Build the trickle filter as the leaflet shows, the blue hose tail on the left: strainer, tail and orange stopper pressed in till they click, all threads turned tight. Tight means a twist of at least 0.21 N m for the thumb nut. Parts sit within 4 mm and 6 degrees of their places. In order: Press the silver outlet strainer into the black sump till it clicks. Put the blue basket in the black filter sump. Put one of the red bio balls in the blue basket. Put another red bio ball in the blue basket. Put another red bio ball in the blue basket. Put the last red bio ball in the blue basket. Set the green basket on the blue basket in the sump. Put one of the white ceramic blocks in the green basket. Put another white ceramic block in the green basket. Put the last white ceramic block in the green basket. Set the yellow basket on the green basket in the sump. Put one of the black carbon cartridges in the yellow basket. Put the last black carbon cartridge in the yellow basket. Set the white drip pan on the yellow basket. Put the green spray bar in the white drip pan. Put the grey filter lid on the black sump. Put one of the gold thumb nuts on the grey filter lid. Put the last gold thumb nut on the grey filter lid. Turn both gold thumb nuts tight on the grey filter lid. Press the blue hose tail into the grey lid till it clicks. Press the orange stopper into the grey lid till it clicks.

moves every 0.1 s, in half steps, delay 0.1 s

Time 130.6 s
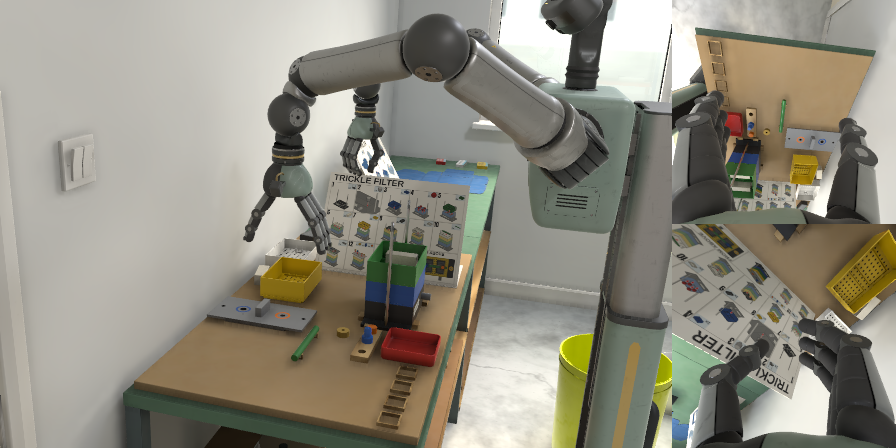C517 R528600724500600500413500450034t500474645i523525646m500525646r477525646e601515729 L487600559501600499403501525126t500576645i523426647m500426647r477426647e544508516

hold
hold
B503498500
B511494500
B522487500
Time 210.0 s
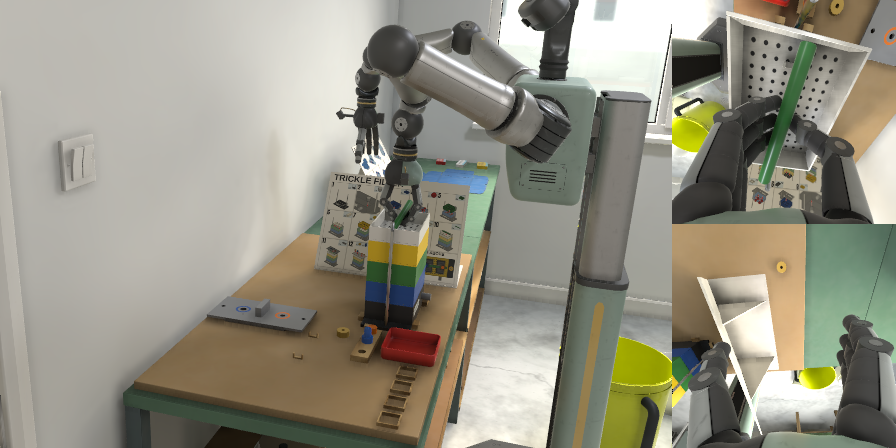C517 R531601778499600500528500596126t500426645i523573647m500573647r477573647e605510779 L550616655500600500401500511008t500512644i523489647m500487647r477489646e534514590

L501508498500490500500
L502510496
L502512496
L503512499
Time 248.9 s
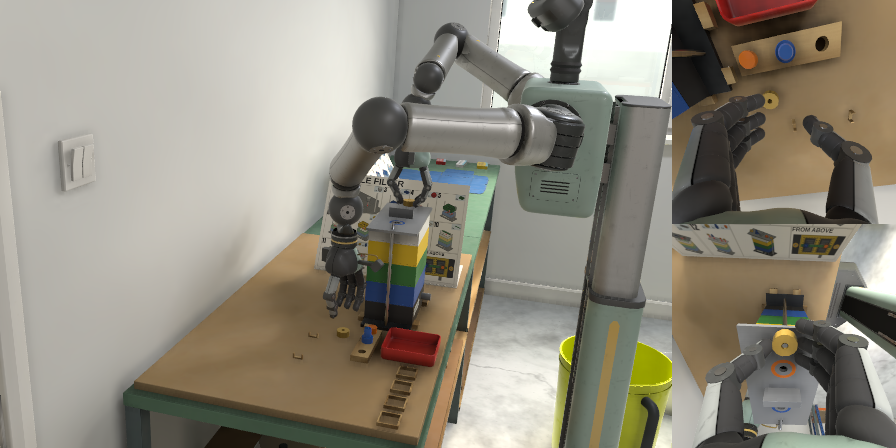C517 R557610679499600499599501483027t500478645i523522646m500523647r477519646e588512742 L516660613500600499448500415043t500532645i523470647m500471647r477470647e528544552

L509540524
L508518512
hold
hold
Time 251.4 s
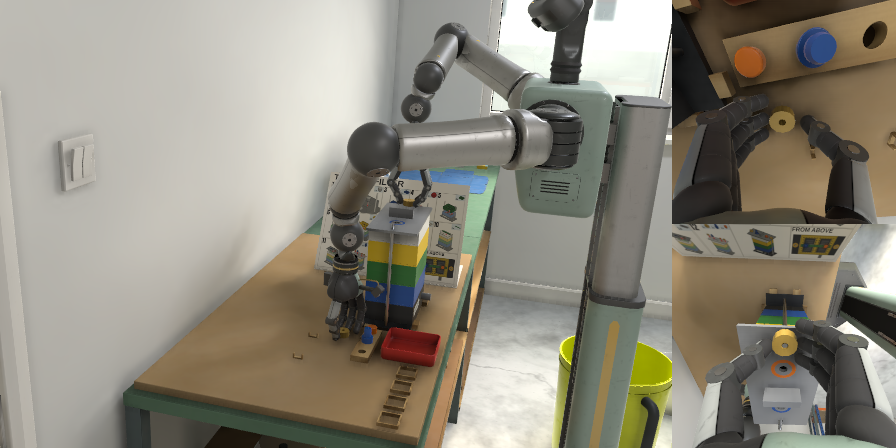C517 R557610679499600499599501483027t500478646i523522646m500523647r477519646e588512742 L517674617501600501448501415034t500528645i523475647m500476647r477476647e526556558

Lt500495500i500504500
Lt500485496i500508498m500508498r500508498
L504496502t500478492i500511497m500511496r500511496
L504484502t500482493i500509497
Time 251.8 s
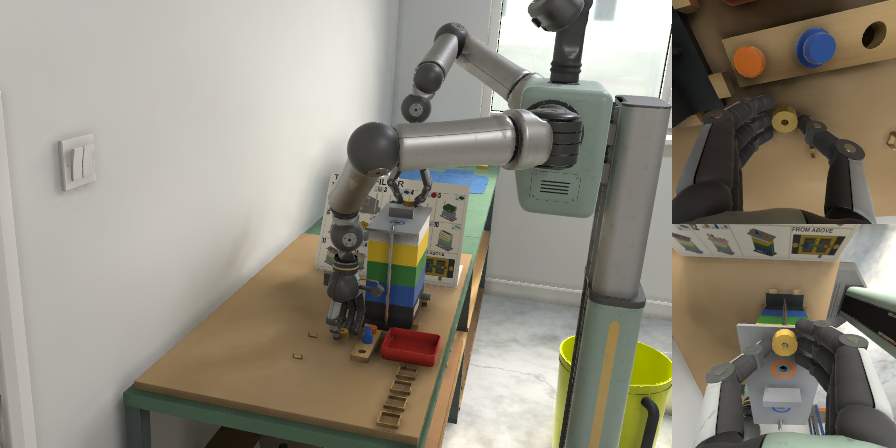C517 R557610679499600499599501483027t500478646i523522646m500523647r477519646e588512742 L517674617501600501448501415024t500520644i523483645m500478647r477484646e526556559

L503464499t500489496i500504499m500511497r500505499
L503436497t500497500i500499501m500511498r500500501e502458486
L503410497t500500501i500497502m500511498r500497502e504440480
L503398497t500501501i500496502m500510498r500496502
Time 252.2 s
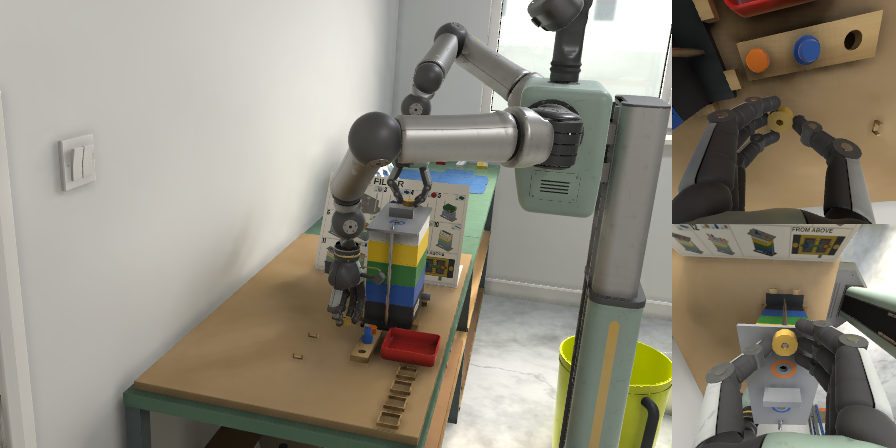C517 R557610679499600499599501483027t500478646i523522646m500523647r477519646e588512742 L517664617500600501448501415024t500518644i523487645m500476648r477488645e526551556

L504394495i500496501m500508498
L503392497t500500499
L503392497501500498500t500500499m500506498r500498500
L503394497i500498500r500498500e518440484
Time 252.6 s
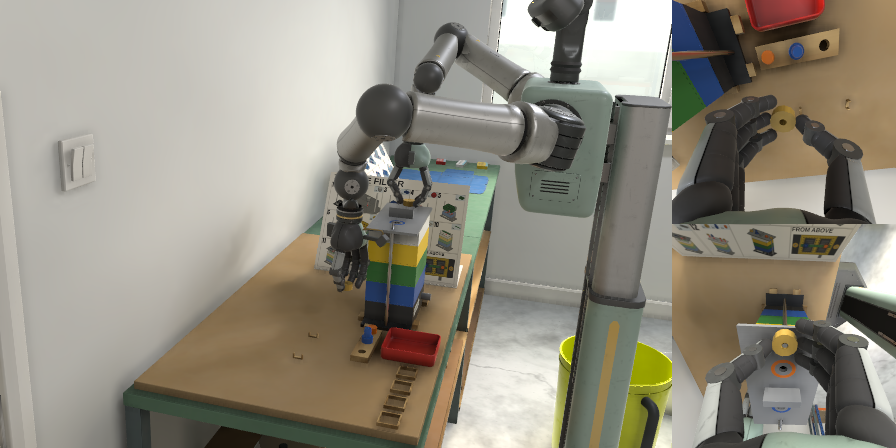C517 R557610679499600499599501483027t500478646i523522646m500523647r477519646e588512742 L518638616500600502448501415026t500523645i523483646m500479647r477485646e530535549

L505394498t500499500
L508392501m500504499e523428497
L514394504e526426500
L527398514498498499500m500504499e528422510
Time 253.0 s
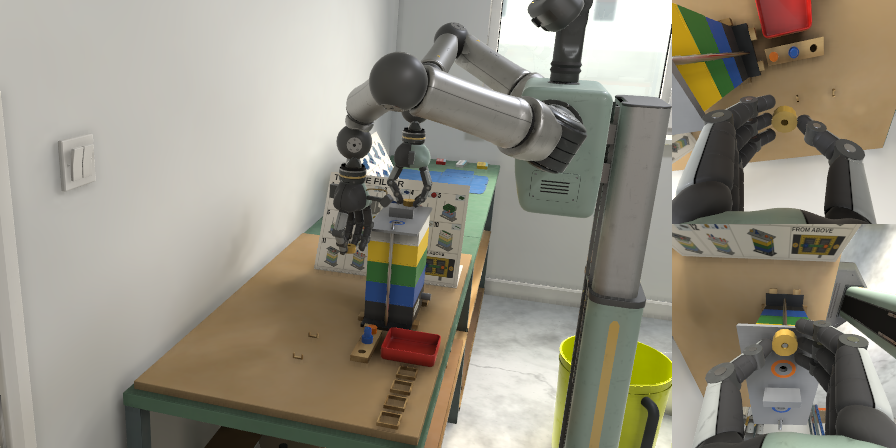C517 R557610679499600499599500483027t500478646i523522646m500523647r477519646e588512742 L518618615500600502448502415026t500524645i523481646m500480647r477484646e534524546

L543406525498496499500e528424521
L561426540498494499500e521440533
L573446552498492499500
L578468556498490499500m500503499r500499500
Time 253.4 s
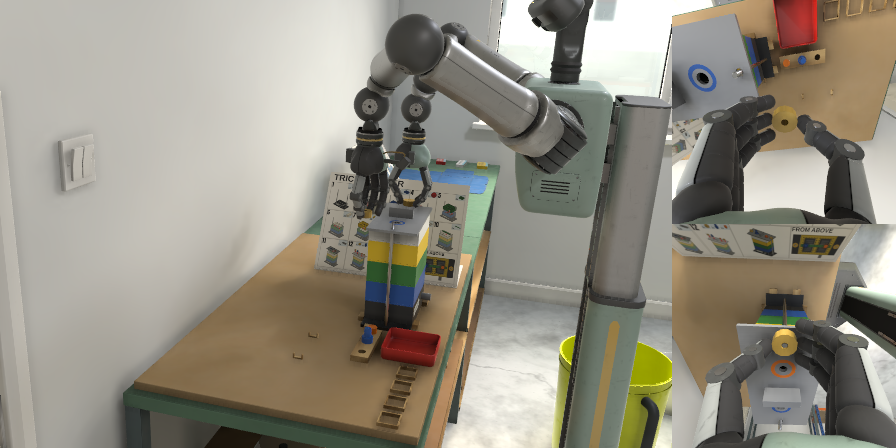C517 R557610679499600499599501483027t500478646i523522646m500523647r477519646e588512742 L529600621500600501451501413026t500524645i523481646m500480647r477483646e540509549

L573488552498490499500
L547512532
L518526510
L503520499
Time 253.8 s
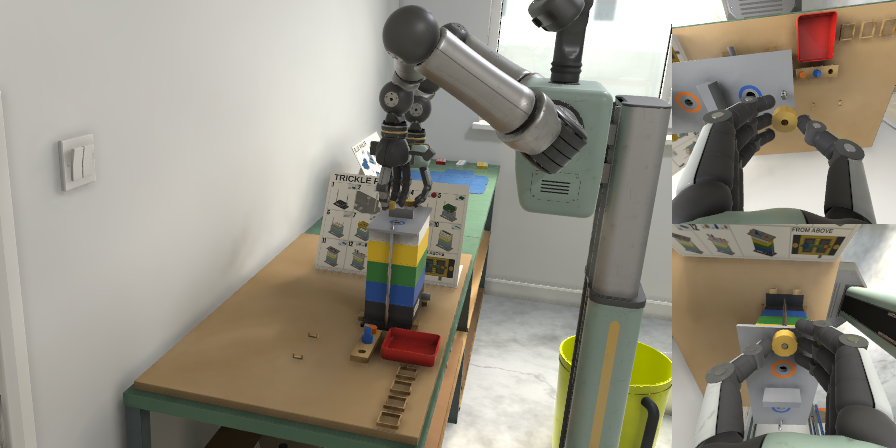C517 R557610679499600499599501483027t500478646i523522646m500522647r477519646e588512742 L541599630500600499456499410026t500524645i523481646m500480647r477483646e539505559

hold
hold
hold
L510510498
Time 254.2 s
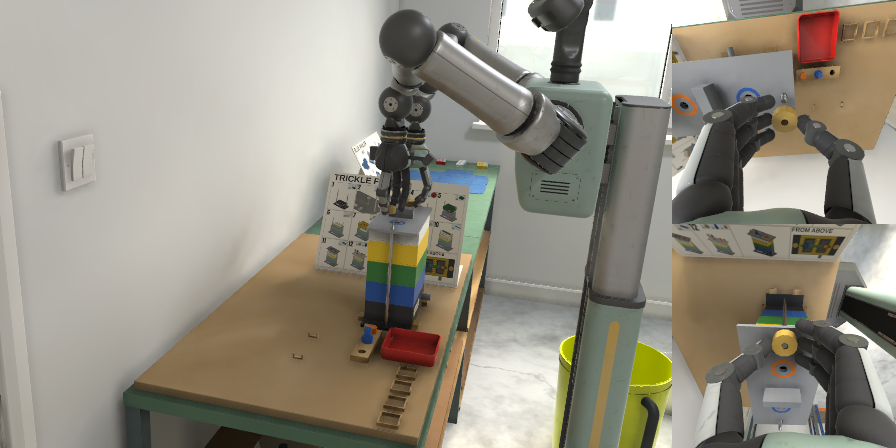C517 R557610679499600499599501483027t500478646i523522646m500523647r477519646e588512742 L541601630500600499456500410026t500524645i523481646m500480647r477483646e538507560

L516520494501500498500e496506500
L516522494
L511518496
L507514499
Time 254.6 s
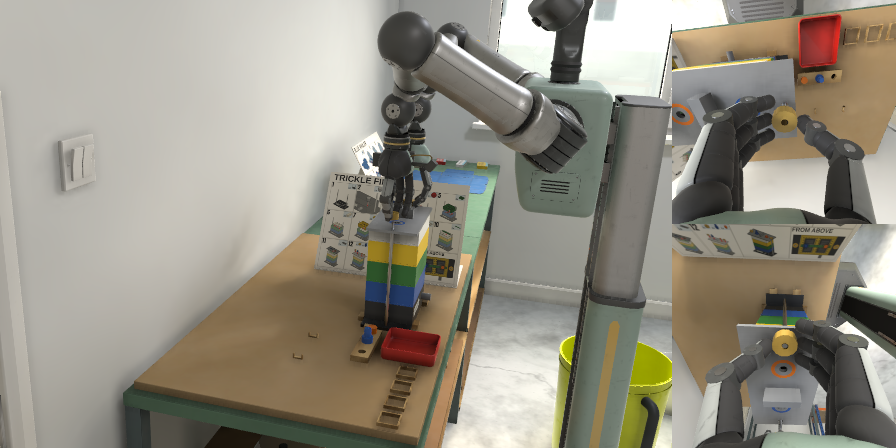C517 R557610679499600499599501483027t500478646i523522646m500523647r477519646e588512742 L543606629501600500456500410026t500524645i523481646m500480647r477483646e537508560

L504508500
L502508501
L502510501
L503512499
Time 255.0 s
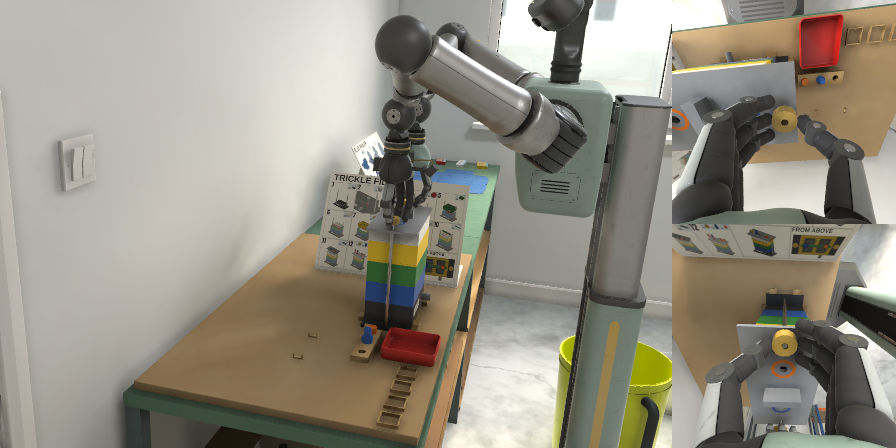C517 R557610679499600499599501483027t500478646i523522646m500523647r477519646e588512742 L543608629501600500455500410026t500524645i523481646m500480647r477483646e536510560

L503514499500502500500
L503510499500512500500
L503502499500526500500
L503500499500558500500
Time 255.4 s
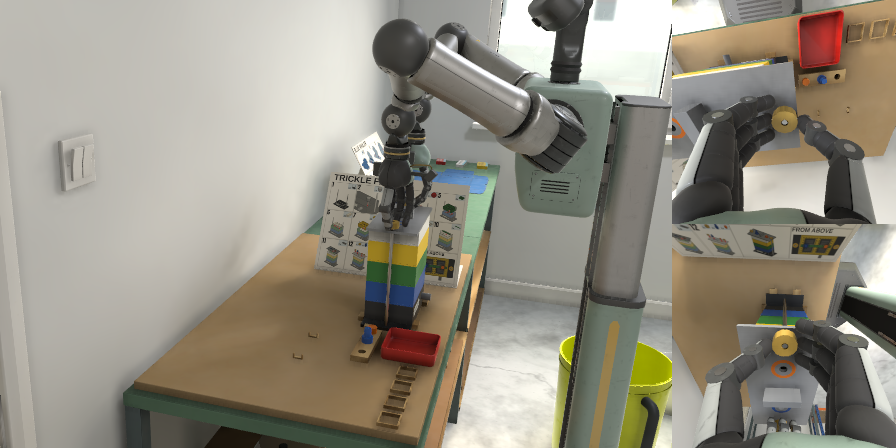C517 R557610679499600499599501483027t500478646i523522646m500523647r477519646e588512742 L543610629501600500447500415026t500524645i523481646m500480647r477483646e535511561

L503500499500590500500e506490507
L503500499500602500500
L505498498502606501500
L505498498502608501500e507488505
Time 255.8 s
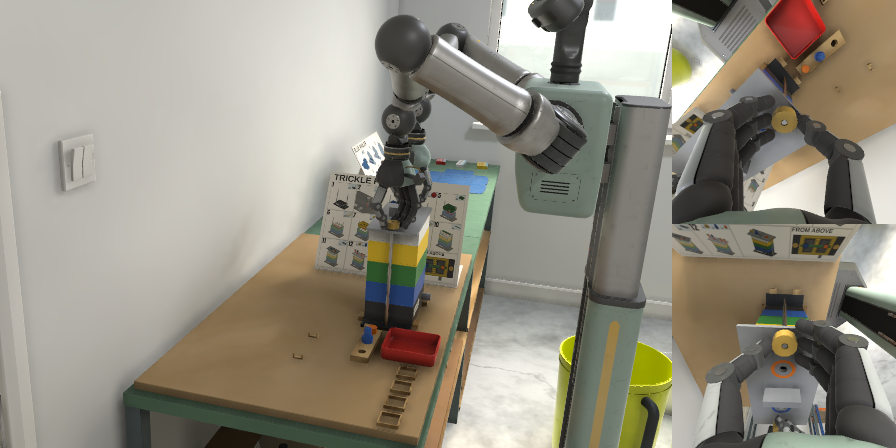C517 R557610679499600499599501483027t500478646i523522646m500523647r477519646e588512742 L544610629501600499404501472026t500524645i523481646m500480647r477483646e536509561

L503500497500602500500
L503500499499578502500
L503498499500550500500
L503498499500524500500
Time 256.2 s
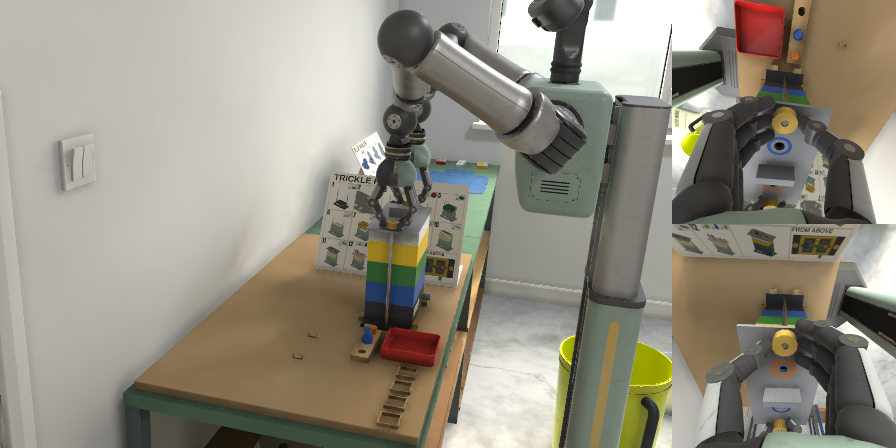C517 R557610679499600499599501483027t500478646i523522646m500523647r477519646e588512742 L544610629500600499405501530027t500524645i523481646m500480647r477483646e537507562

Lt500497499
hold
L504498502500500500500
Rm500498499 Lt500498499
R501498498500494500500t500501500m500499500 L502498501502496501500t500499500m500501500
R500498500500482500500t500499500m500501500 L499498502502484501500t500501500m500499500
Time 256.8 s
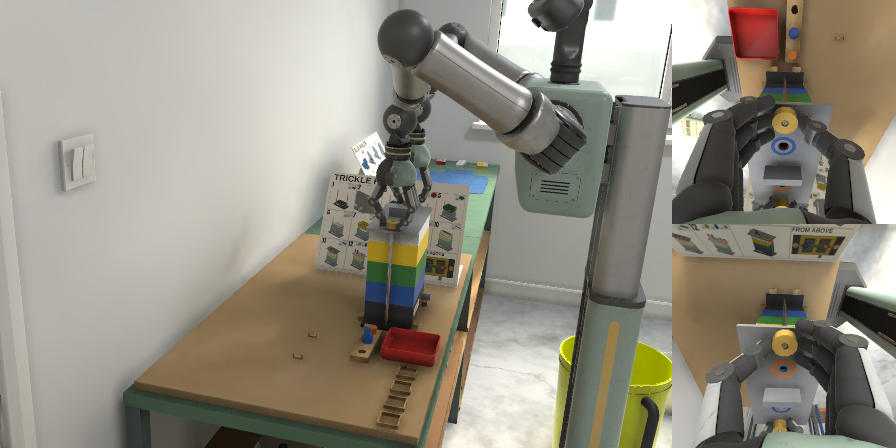C517 R557610679499600499599501484028t500478646i523522646m500523647r477519646e588512742 L544610629500600499406501533027t500524645i523481646m500480647r477483646e537507562

R499498497502448501500i500501500r500501500e498488490 L497496501500448500500i500499500r500499500e498502499
R499496497502412501500t500498500i500502500m500501500r500502500 L496494500500414500500t500501500i500498500m500499500r500498500
R501496498501392498500t500498500m500501500 L497494497502400501500t500502500
R503496497501392498500t500496500i500504500m500503500r500504500e502486490 L500496496500398500500t500504500i500496500m500498499r500496500e496508494
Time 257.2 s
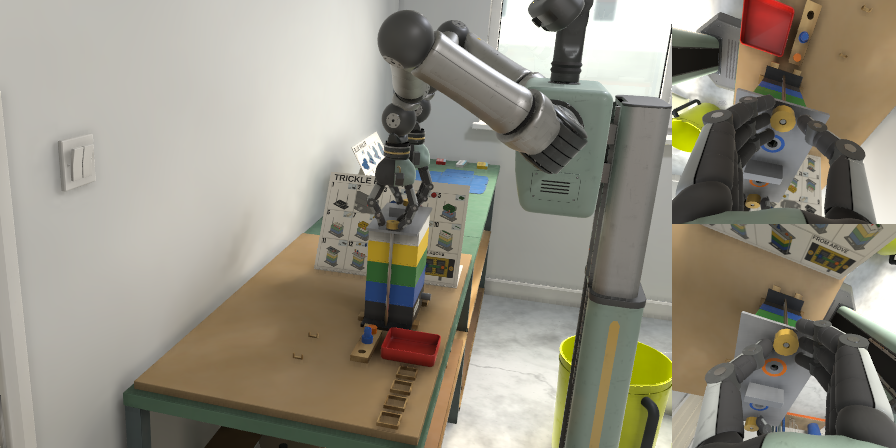C517 R556609679500600499595501531030t500477646i523523646m500524648r477520646e588510741 L543609629500600500401500487030t500525645i523480646m500477647r477482646e537508560

R503498497500392500500t500496500i500504500m500504500r500504500 L502498496500398500500i500496500m500497499r500496500
R505498498500392500500i500502500m500504500 L503498499499398502500
R507498499500390500500t500497499m500501499r500502500e503486493 L505500498500396500500e496510500
R506498501500390500500t500499499m500499499r500502500 L504500500500396500500i500498500r500497500
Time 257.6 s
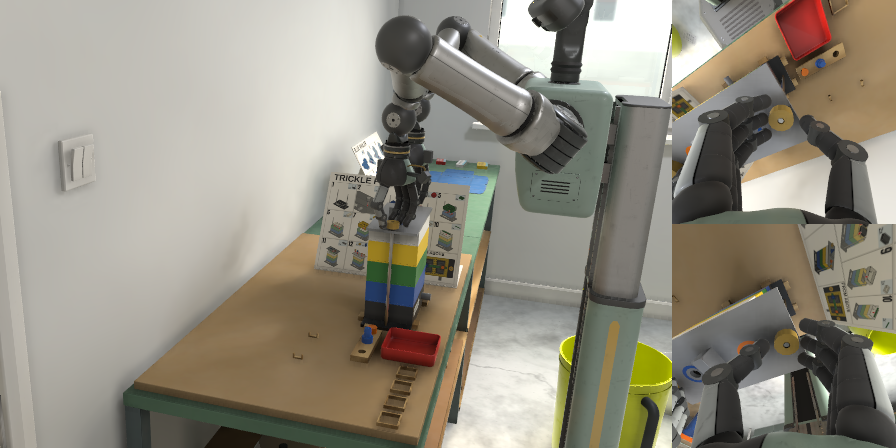C517 R556609678500600500551500586037t500473646i523526646m500528648r477524646e589507739 L543609628500600500430500429036t500528645i523477646m500474646r477478646e536510560

R504498500500390500500 L505498498500398500500t500500499r500497500
R504500500500390500500e505488493 L505498498500398500500e496510498
R506500501500388500500m500499500 L505498498500396500500t500499499i500499500r500498500
R505498502500388500500 L504498500500396500500t500499500
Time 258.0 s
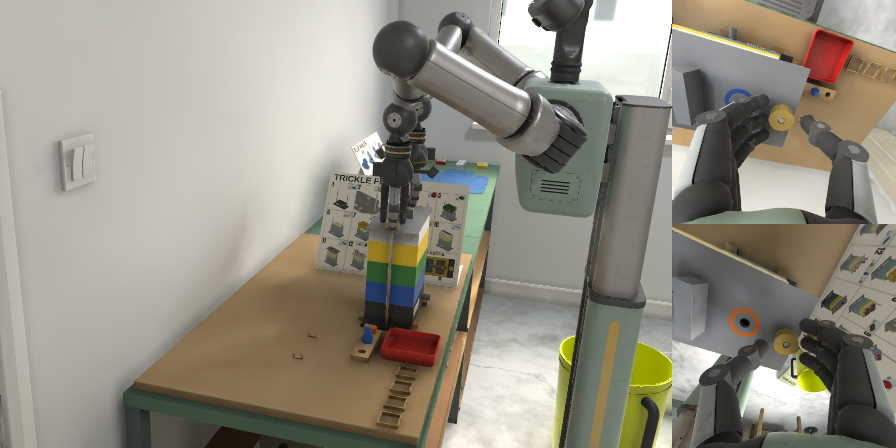C517 R557609679500600500462500593037t500472645i523526646m500527647r477526646e590504737 L543609628500600500509500400037t500528645i523475646m500474646r477475646e535512559

R504498502498390499500e506488496 L504500500500396500500e496508500
R504500502498398499500 L504500500500404500500
R504502502500436500500 L504504500500440500500
R504508502 L503508499
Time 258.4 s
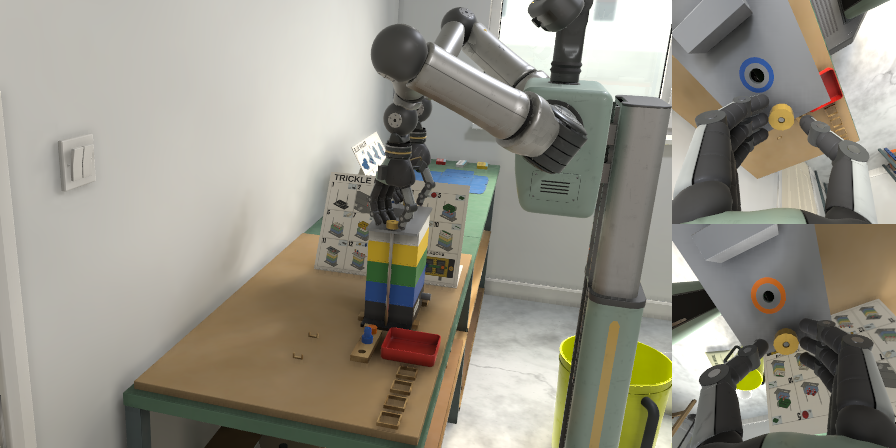C517 R558609679500600499409500540037t500472645i523526646m500526647r477526646e592502737 L544609628500600500572500431036t500528645i523474646m500474646r477474646e534514559

R500510500 L502508501500496500500
R501508498500500500500 L502506501
L502504501
R504502500 L503502499
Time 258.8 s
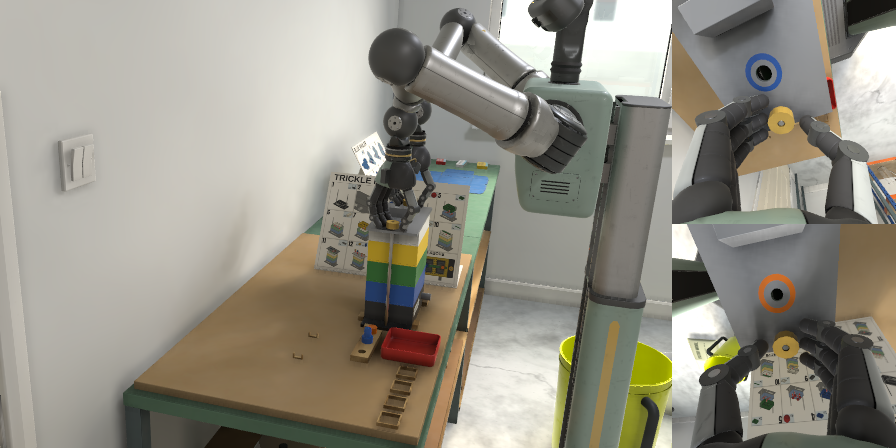C517 R557611679500600500407500537036t500472645i523526646m500526646r477526646e591502737 L544611628500600500576500434036t500528645i523475646m500474646r477474646e533515560

hold
hold
R503496499t500503500i500497500m500497500r500497500 L503498499t500497500i500503500m500503500r500503500
R504492500t500504500i500496500m500495500r500496500 L504494500t500495500i500504500m500504500r500504500
R503492499t500504500i500496500 L504492502
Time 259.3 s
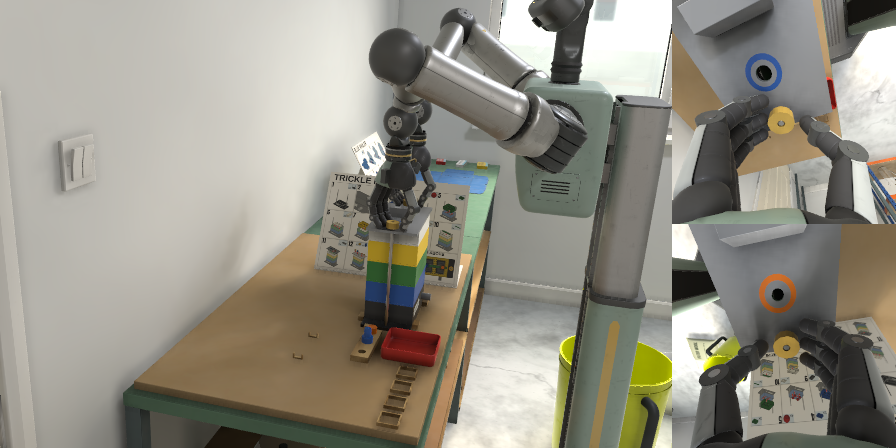C517 R558611679500600500407500536034t500473645i523525646m500525646r477525646e591502737 L544611628500600499575500434034t500527645i523475646m500475646r477475646e534515560

Rt500504500i500496500m500500501r500496500 L503494499500502500500t500495500i500504500m500499500r500504500
R503496499500506500500t500506499m500496499 L503498499500506500500t500494498m500503499
R503498499500518500500t500520492i500491497m500488496r500491497 L503498499500518500500t500480492i500509497m500511497r500509497
R503500499500552500500t500531483i500484494m500480493r500484494 L503498499500552500500t500468483i500518494m500521494r500518494e503492503
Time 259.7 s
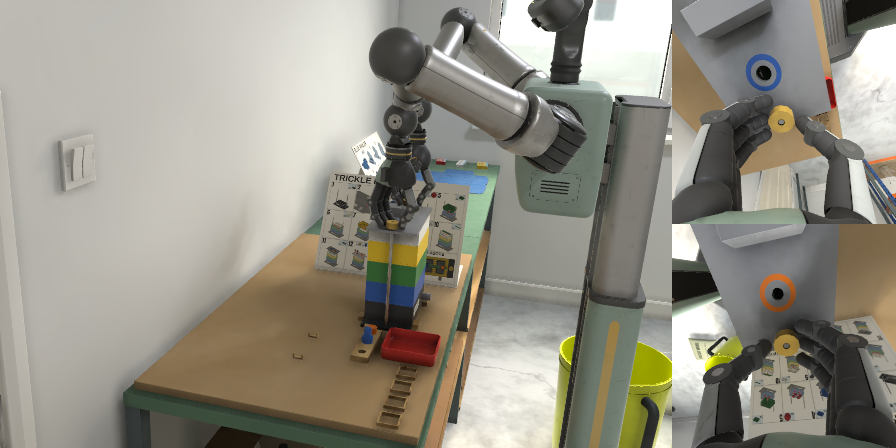C517 R558610679500600500408500540028t500479644i523520646m500524647r477520646e591502737 L544610628500600500573500432027t500521644i523480646m500476646r477479646e534514560

R503500497500588500500t500526486i500487495m500482494r500487495 L500498500500588500500t500473486i500515495m500519494r500515495
R501498498500606500500t500520491i500492498m500481494r500492498e494510504 L499498502500604500500t500481491i500508498m500519495r500508498
R498498499500608500500t500511496i500500501m500483496r500500501 L498498504500610500500t500489495i500499501m500517496r500499501
R497496501500608500500t500504499i500505503m500486497r500505503 L500498504500610500500t500495499i500493503m500514497r500493503e507488505
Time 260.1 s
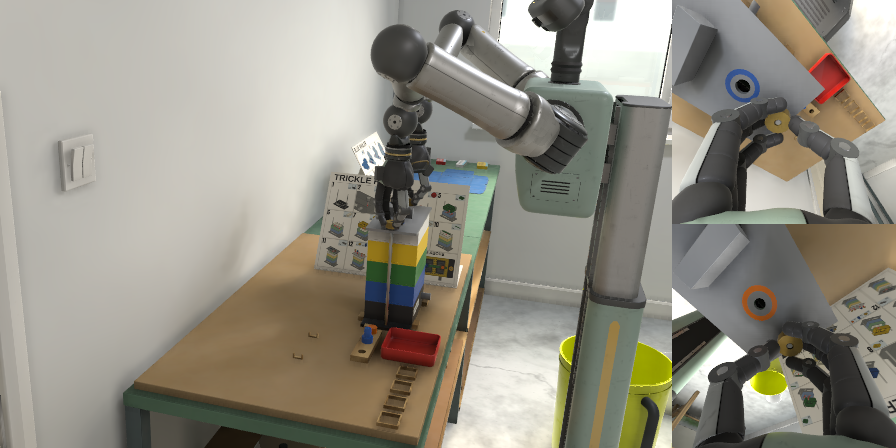C517 R557610678500600499451501587022t500486642i523507642m500526647r477507641e590504738 L543610627500600500518500402022t500514642i523494642m500474647r477494641e535513560

R499496502500610500500t500501500i500507503m500488498r500507503 L502498505500610500500t500500501i500491503m500511498r500491503
R499498502500610500500t500500501i500507503m500490499r500507503 L502498505499610502500t500501501i500492503m500509499r500492503
R499498502500608500500t500499500i500506502m500492498r500506502e494510504 L503498503500610500500t500501500i500494502m500507499r500494502e505488509
R500498500500610500500t500499500i500505501m500493498r500505501 L504500502498610499500
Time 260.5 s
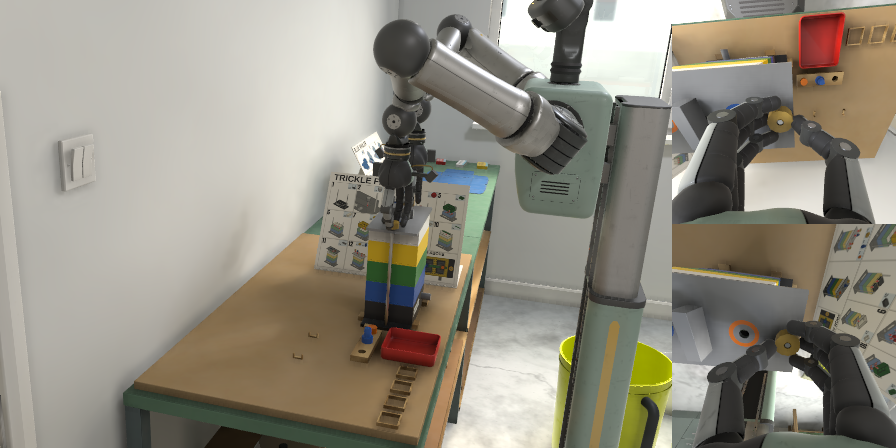C517 R557610678500600499520500598024t500482644i523513645m500524647r477513645e589507739 L543610628500600500449500414024t500518644i523487645m500476647r477486645e536511560

R500500500502610501500m500494498r500504501 L502500501500608500500t500499500i500497501m500505499r500497501
R500500500500608500500i500503501m500495499 L502500501500608500500t500499500m500504499
R500498500500608500500t500502500i500501501e496510505 L502498501500608500500t500499500i500498501r500498501e506488507
R500498500502608501500t500505499i500499500m500494499r500499500 L504498502500608500500t500499500m500503499
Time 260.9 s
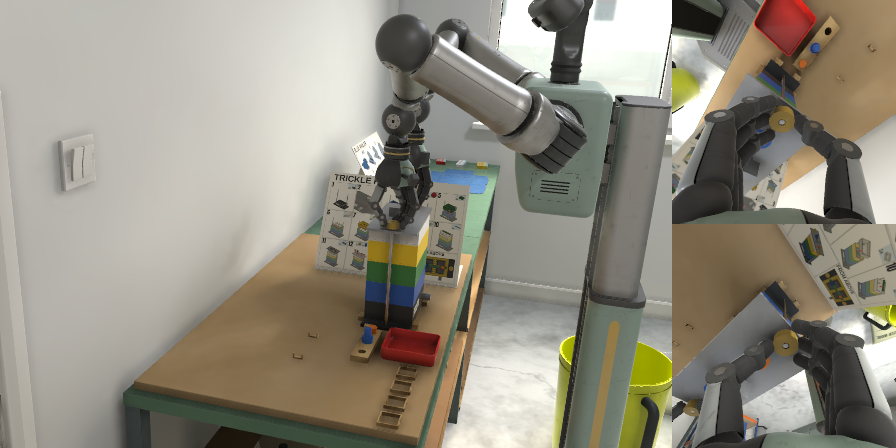C517 R556610679500600499585500553025t500480644i523518646m500522647r477518646e588510741 L543610629500600500402500479025t500520645i523483646m500477647r477483646e536509561

R500498500502608501500t500506498i500497499m500493498r500498499 L504500502499608502500t500499500
R502500501500610500500 L504500502502610501500i500499500r500499500e508488508
R501498503500608500500t500503499i500499500r500499500 L504498500500608500500t500499500
R504498502500608500500t500502500i500501501m500494499e498508504 L504498500500610500500
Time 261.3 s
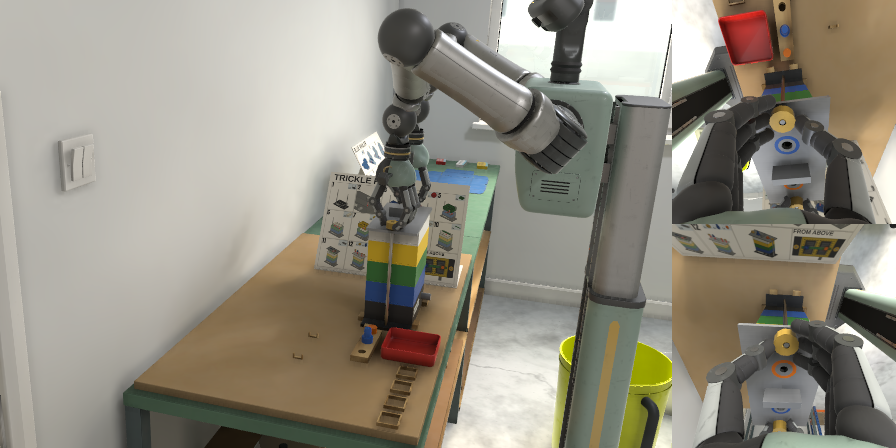C517 R556610679500600500597500475024t500481644i523516646m500523647r477517645e588512742 L543610629500600500417500556025t500521645i523482647m500478647r477481647e538506563

R504498502500606500500t500501500r500501501e503492497 L504498500500608500500t500499500
R504498502502610501500t500501500e504486495 L504498500500610500500
R504498500502610501500i500501500m500495499 L505498498500608500500
R504500502500608500500t500501500r500501500e500508504 L503498497500608500500m500502500
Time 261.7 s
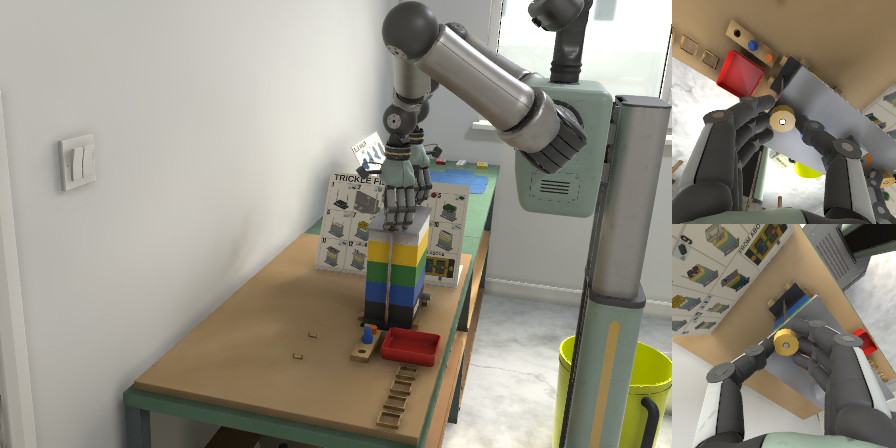C517 R556610680500600500548500412025t500480644i523517646m500522647r477517646e588512742 L544610629500600500485500599026t500521645i523481647m500478647r477481647e539503564

R504500502500608500500t500501500i500501500m500496499 L503498499500608500500
R506498501500610500500r500501500 L505498498500608500500e507488503
R504498500500608500500t500500499e503492499 L503498497500606500500
R504500500500608500500t500500499i500501500m500496499e503484493 L503498499502608501500
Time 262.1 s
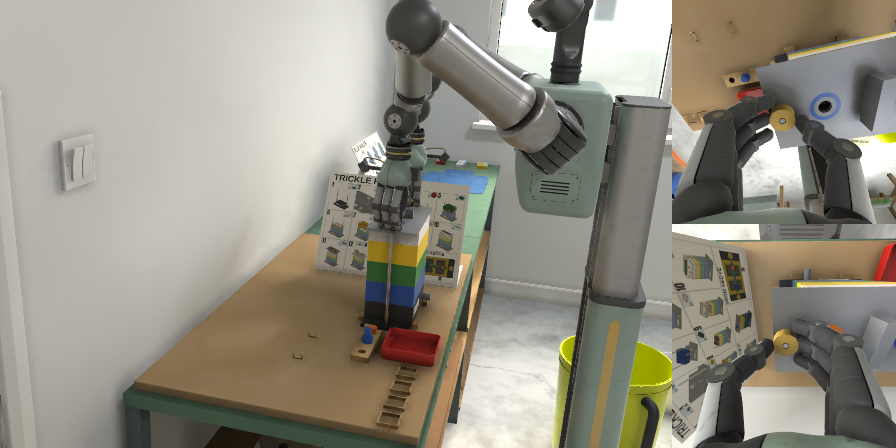C517 R557610680501600499468500405025t500480645i523518646m500522647r477518646e588514743 L544610629500600499562500579027t500522645i523481647m500477647r477481647e541501564

R505498498502608501500 L503500499502610501500
R505498498500608500500t500501500 L502500496500610500500
R504500500500600500500t500504500i500499500m500495499r500499500e498512505 L501498498500600500500e508490506
R504500500500564500500t500507498i500497499m500493498r500497499 L503498499500564500500
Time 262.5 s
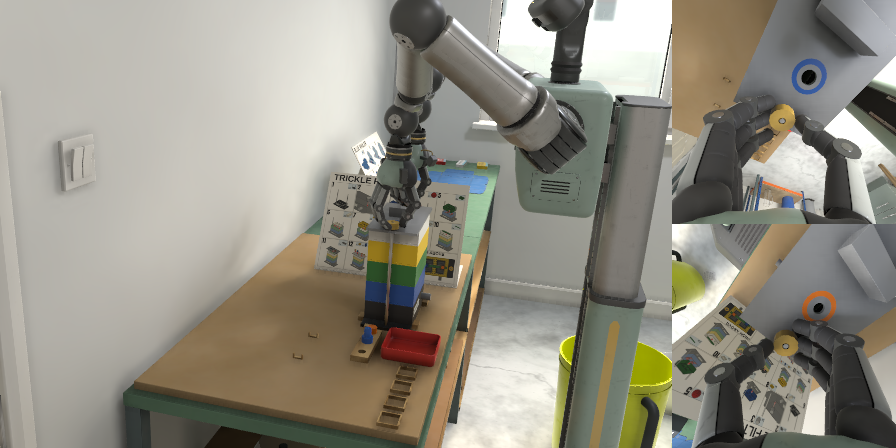C517 R557610679500600499406500466026t500479644i523519646m500523647r477518646e588513743 L544610628500600500600500500026t500521645i523481647m500477647r477481647e543498565

R504498500500524500500t500508498 L504498500
Rt500505498r500499499
Rt500503499i500500501m500493498r500501500
Rt500501500i500501501m500495499
